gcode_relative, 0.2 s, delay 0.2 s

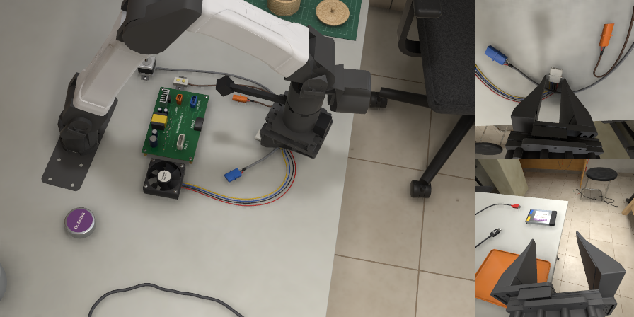R 277 -343 137, 85 29 -44, 38 -91 14, 75. L 374 392 15, -5 1 -100, 18 98 0, 31. Camera 478 -335 1184, -11 49 -86, 96 27 3

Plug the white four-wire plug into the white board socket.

G4 P0
